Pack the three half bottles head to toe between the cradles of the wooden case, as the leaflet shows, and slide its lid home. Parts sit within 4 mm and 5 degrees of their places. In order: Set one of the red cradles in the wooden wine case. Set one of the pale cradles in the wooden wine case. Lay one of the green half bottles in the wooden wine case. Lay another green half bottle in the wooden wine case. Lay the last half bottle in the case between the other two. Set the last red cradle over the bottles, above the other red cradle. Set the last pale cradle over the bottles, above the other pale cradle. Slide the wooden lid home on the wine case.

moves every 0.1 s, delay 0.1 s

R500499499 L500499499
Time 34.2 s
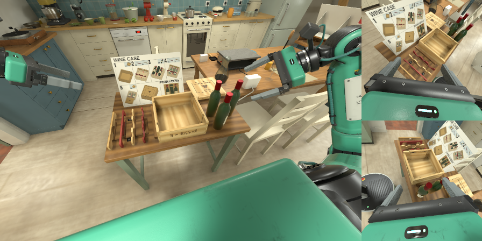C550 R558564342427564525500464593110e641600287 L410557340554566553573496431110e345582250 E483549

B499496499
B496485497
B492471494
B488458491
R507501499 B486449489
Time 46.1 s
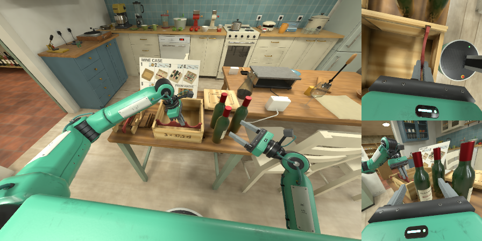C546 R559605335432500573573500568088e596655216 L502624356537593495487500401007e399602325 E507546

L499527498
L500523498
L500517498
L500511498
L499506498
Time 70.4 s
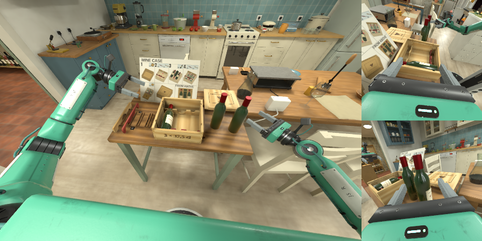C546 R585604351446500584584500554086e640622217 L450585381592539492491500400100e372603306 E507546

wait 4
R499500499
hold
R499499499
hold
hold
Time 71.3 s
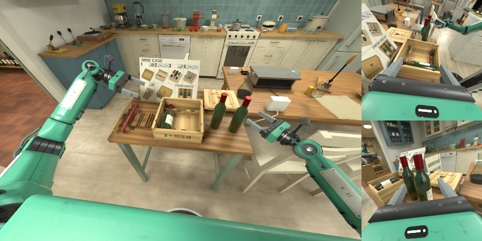C546 R585604351446500584584500554086e640622217 L450585381592539492492500400100e372603306 E507546

R492516510
R484532520500500500496
R482535524
R484528521500500500493
R486518518
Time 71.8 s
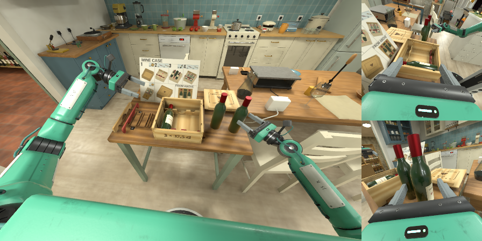C546 R578617361445500584584500555078e631633225 L450585381592539492491500400100e372603305 E507546

R489508515
R495502509
R498500502
hold
R500499498500500500460
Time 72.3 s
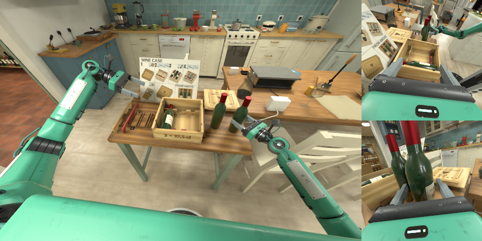C546 R575620365445500584584500555078e629635230 L450585381592539492492500400100e372603305 E507546

R500499499500500500460
R500499499500500500460
R500499499500500500460
R500499499500500500490
R500499499500500500490
R500499499500500500490
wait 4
R499485499500500499500
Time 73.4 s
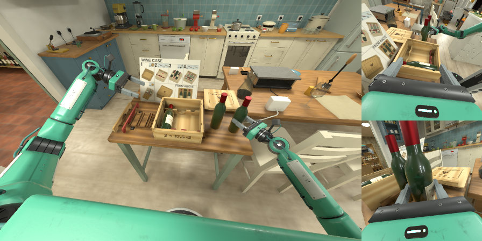C546 R575620365445500584584501555059e629635230 L450585381592539492491500400100e372603305 E507546

R500469499
R501450499499502498500e525471514
R500442499497503498500e513483517
R497439499496503498500
R494442498496504498500
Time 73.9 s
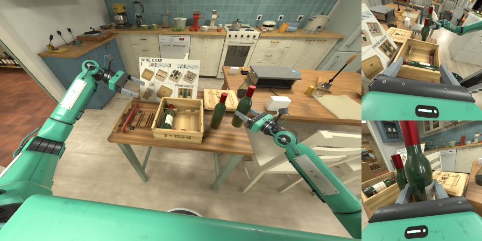C546 R575600365448506585585500552059e637624237 L450585381592539492491500400100e372603305 E507546

R486453495494506496500
R475465491490508494500
R462481487487510492500
R452494484485512491500
R444501482483513490500
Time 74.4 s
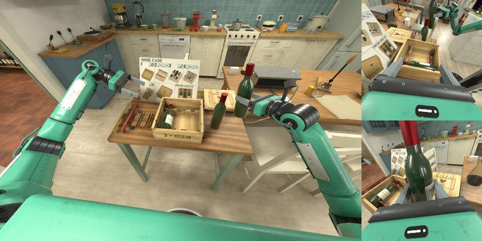C546 R565583362459525588591499542059e631626254 L450585381592539492491500400100e372603305 E507546

R443504481483513490500
R443505480483512490500e450481574
R447505480483511490500e457464569
R454506485483511489500e464454562
R462508491483510490500e473444553
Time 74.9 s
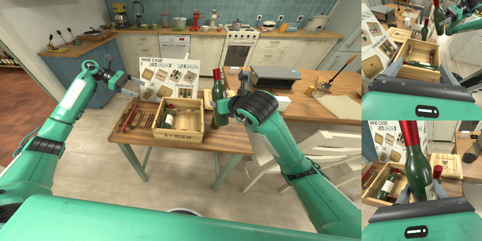C547 R534586352492560580598489518059e605613297 L450585381592539492491500400100e372603305 E507546

R470510497483510490500e488428545
R478510502484510490500e496419536
R484512506483511490500e490422528
R486516510480513488500e478431524
R488518515478515487500e465439521
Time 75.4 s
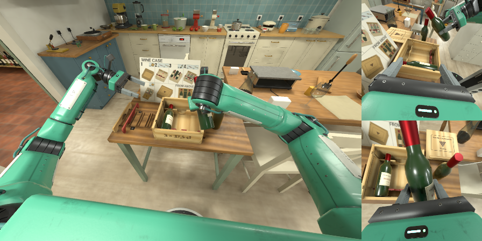C547 R522592353517578560597476505059e600582314 L450585381592539492491500400100e372603305 E507546

R491519519478516487500e460451517
R494518520479515487500e457463512 Le503500502
R495515519480514488500e452471510
R495514517482513489500e451475507
R495510513486510491500e456483504
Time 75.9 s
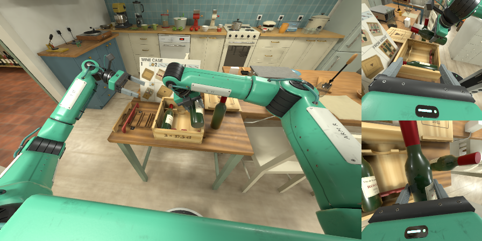C547 R518603363549586515587452492059e579558322 L450585381592539492491500400100e373604305 E507546

R497506509490507494500e465488502
R499502505495504497500e477492501
R500499502498502498500e486496500
hold
hold
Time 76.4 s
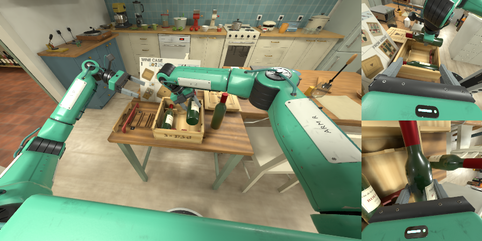C547 R516608369558581494580441490059e564551323 L451585381592539492491500400100e373604305 E507546

hold
R501497498499500500500
hold
hold
R500497499
hold
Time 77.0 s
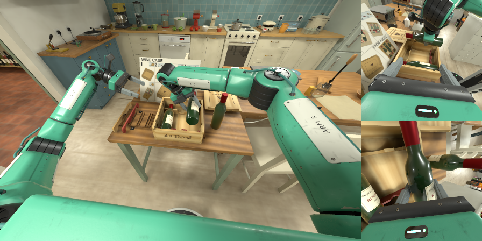C547 R516608368558581493581441491059e564551323 L450585381592539492491500400100e373604305 E507546

hold
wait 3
R502497498
hold
hold
hold
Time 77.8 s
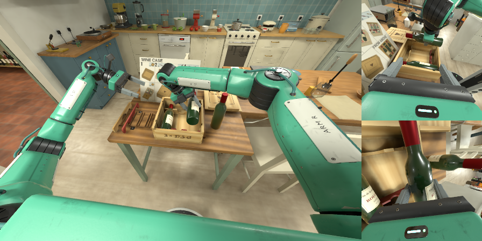C547 R517608368558581493581441491059e564551323 L450585381592539492491500400100e373604305 E507546

R501506499500500499500e494500500
R502516500e491497500
R502521500e492497499
R501522499e492499499
R500525498e487500500
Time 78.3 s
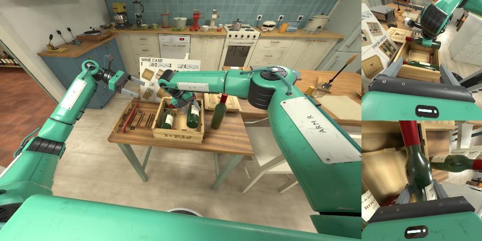C547 R517617369559581493580441491059e562550323 L450585381592539492492500400100e373604305 E507546

R500527498e488504500
R501527498e491511501
R502525498e496517501
R503519498e497515501
R502513498e495511501
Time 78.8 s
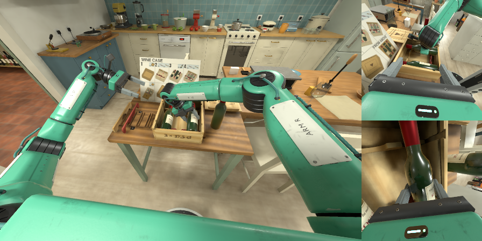C547 R518632369559581493580441491059e559555324 L450585381592539492492500400100e373604305 E507546

R501510498e496509500
R500507498e496508500
R500503499e495504500
hold
hold
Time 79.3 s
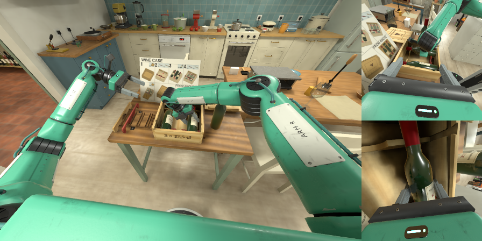C547 R518635369559580493580441490059e558557324 L450585381592539492491500400100e373604305 E507546

hold
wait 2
R500499498
R501500498500500501510
R501500498500500501508
hold
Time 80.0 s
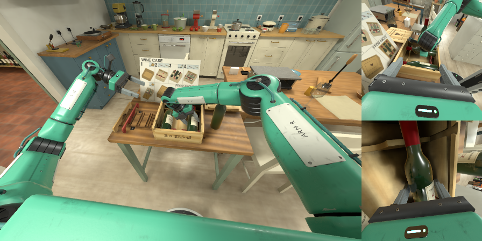C547 R518636369559581493580441490067e559557324 L450585381592539492491500400100e373604305 E507546

hold
R500498499
R494489499
R487477500
R480462501
R479452501501499500500
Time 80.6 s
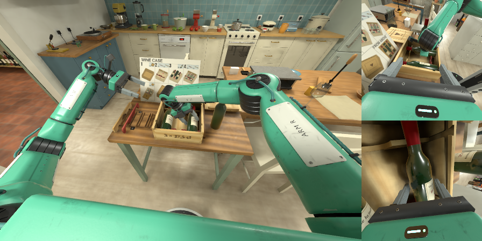C547 R514629369559581493580441490067e555553323 L450585381592539492491500400100e373604305 E507546

R488447499502498501500e492467495
R505449496503496504503e512455493
R526461490506490509500
R542473484510485513500
R550481481512482515500
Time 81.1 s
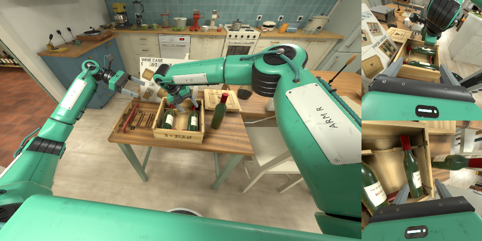C547 R516606367552586505586449496070e572531319 L451585381592539492491500400100e373604305 E507546

R550484480512481516504
R545486482512482516500
R541488485511482515500
R539490488512482516500
R536492490512481516504
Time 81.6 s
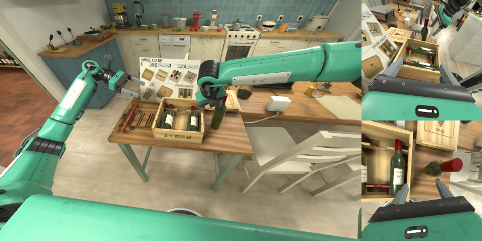C547 R539598358519591538595473518074e617528299 L450585381592539492492500400100e373604305 E507546

R535493492513480517500e570527445
R531495495513480517500e562530442
R527497498513480517500
R522498500512481516504
R519501502512480516500
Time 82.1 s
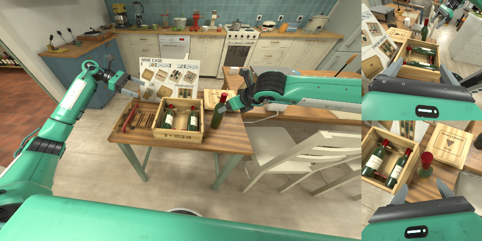C546 R554596356478580556589492546078e643540275 L450585381592539492491500400100e372604305 E507546

R515502505512481516500
R511503507512482515500
R507503508511484513500
R505505509510485512504e505533493
R505506510510485513500
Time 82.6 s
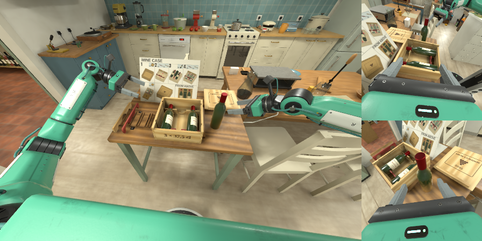C546 R561597359437554556567502574086e655559256 L450585381592539492492500400100e372604305 E507546

R505506510510485513500
R503504509510487511500
R501503506508489510500
R500502503506492507500
R501501502504495504500
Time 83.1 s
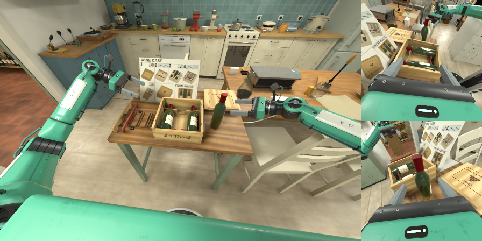C547 R563600364416531546548501588086e653576257 L450585381592539492492500400100e372604305 E507546

R500499500
hold
hold
hold
hold
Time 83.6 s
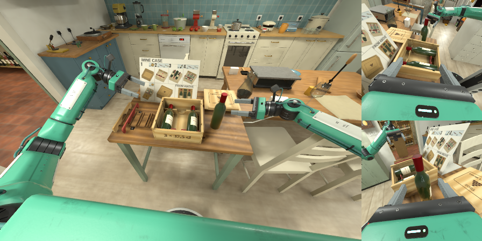C546 R563601364415528544546500589086e653578257 L450585381592539492492500400100e372604305 E507546

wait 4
R499499500
R498499500
hold
hold
hold
R492517502499500498500
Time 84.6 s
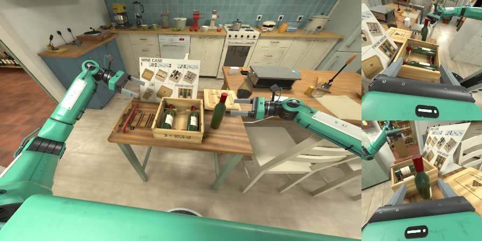C546 R563601365415528544546500589086e653578258 L450585381592539492491500400100e372604305 E507546

R484536506498500496500
R480544508497500495500
R480542508498500495496
R482533507499500496500
R483525506499500497492e489506519
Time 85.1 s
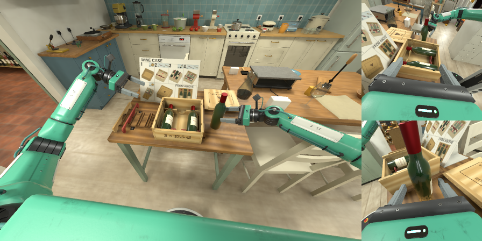C547 R554619369417535542545500589086e649583265 L450585381592539492491500400100e372604305 E507546

R484514506
R485507507
R491502504
hold
hold
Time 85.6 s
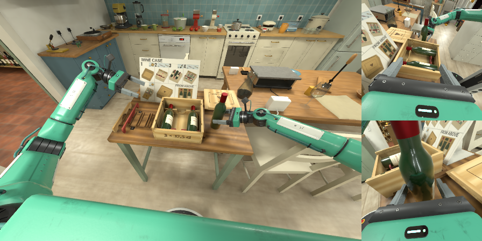C547 R548625372417537542545500589078e645585272 L450585381592539492491500400100e372604305 E507546

R500498499500500500460
R500499499500500500460
R500499499500500500460
R499500498500500500490
R499500498500500500490
R499500498500500500490
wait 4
R499484498500499499500
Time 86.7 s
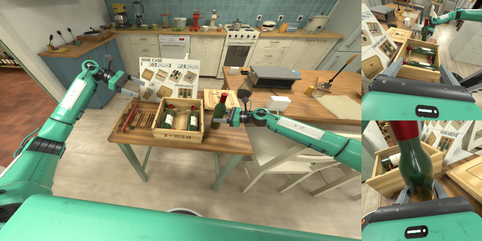C547 R548625372417537542546500589059e645585272 L450585381592539492491500400100e372604305 E507546

R499467498500498498500
R500448500503497497500
R500442499504495495500
R496450499505493493500e498470510
R491464500506491491500
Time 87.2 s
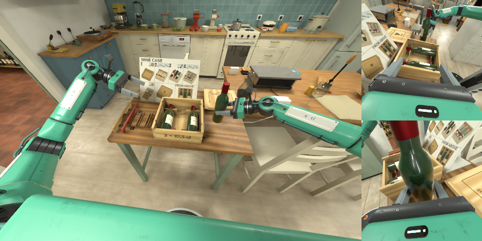C547 R547605371418542538540494592059e646571274 L450585381592539492491500400100e372603305 E507546

R485476501507488488500
R481482502509485484500
R475487502511481481500
R471492503512479478500
R472497503512480479500
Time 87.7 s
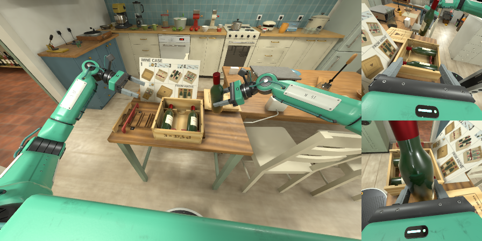C547 R538596373424561524508472596059e636560288 L450585381592539492491500400100e372604305 E507546

R475499503511482481500e470480530
R478501503511482482500e469481528
R478502503511482482500
R478504503510483481500
R478504504510483481500
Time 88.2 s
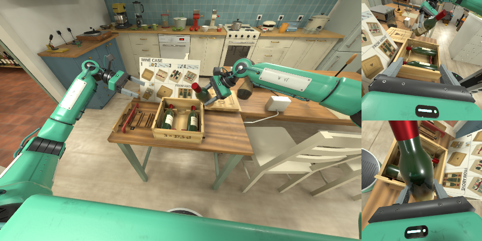C547 R526598375442580516467459585059e624552300 L450585381592539492491500400100e372604305 E507546

R479504504511481481500
R479505504511481481500
R479506505511482480500
R479507505511482480500
R480507505511481481500
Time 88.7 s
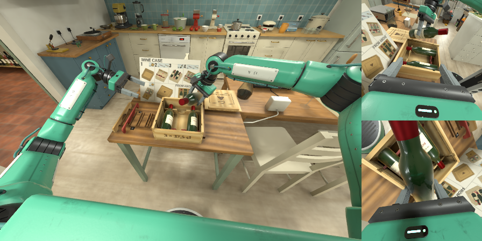C547 R514602379469594517427465559059e605543311 L450585381592539492491500400100e372604305 E507546

R480507505511481481500e460488512
R480507505511482481500e458489511
R481506505511483481500e458490509
R484504504509485484500e465494507
R488502503507489488500e473497505
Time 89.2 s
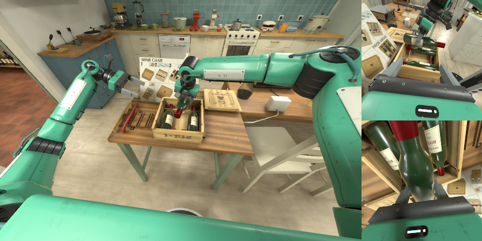C547 R503608383499595532403491522059e581536318 L450585381592539492492500400100e373603305 E507546

R494500501504493493500e483499503
R497499500502496496500e490499501
hold
hold
hold
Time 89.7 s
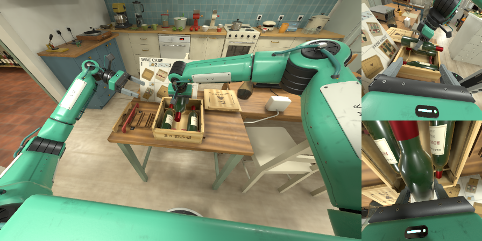C547 R500609384505593537401500512059e576535319 L450585381592539492491500400100e373604305 E507546

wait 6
R502496498
hold
hold
hold
R501506499
